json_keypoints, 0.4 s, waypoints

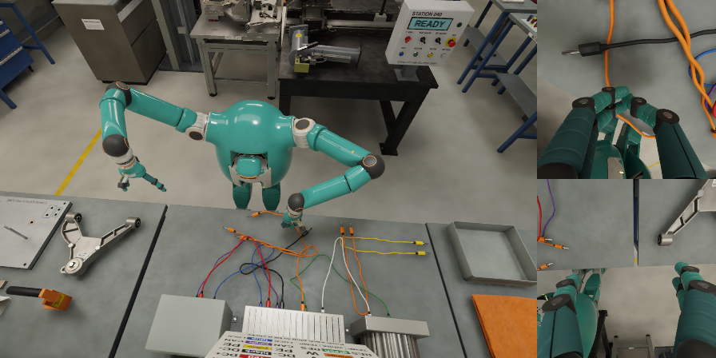R 345 -380 1146, -1 -1 -100, 0 -100 1, 126, tips 0 -75 146, 12 74 147, -12 74 147. L 325 200 882, -9 -6 -99, 56 -83 0, 0, tips 0 2 144, 12 -4 145, -12 -4 146. Base. Camera 879 150 1972, -59 -5 -80, -8 100 0
{"right": {"points": [346.4, -379.1, 1265.8, 345.4, -307.0, 1145.2, 345.6, -453.1, 1146.3], "thumb": [0.0, -74.9, 145.6], "index": [11.5, 73.7, 146.7], "middle": [-11.5, 73.7, 146.7]}, "left": {"points": [335.8, 207.2, 1001.0, 330.4, 191.6, 881.7, 319.3, 208.2, 881.7], "thumb": [0.0, 2.0, 144.0], "index": [11.5, -4.5, 145.3], "middle": [-11.5, -3.9, 145.7]}, "base": [0.0, 0.0, 0.000]}

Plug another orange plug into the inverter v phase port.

{"right": {"points": [346.6, -379.4, 1265.3, 345.5, -307.3, 1144.7, 345.7, -453.4, 1145.9], "index": [11.5, 73.6, 146.8], "middle": [-11.5, 73.6, 146.8]}, "left": {"points": [341.6, 223.9, 1001.1, 333.9, 201.3, 881.8, 323.8, 240.0, 881.8], "thumb": [0.0, 20.9, 145.0], "index": [11.5, -20.2, 146.7], "middle": [-11.5, -20.3, 146.3]}}
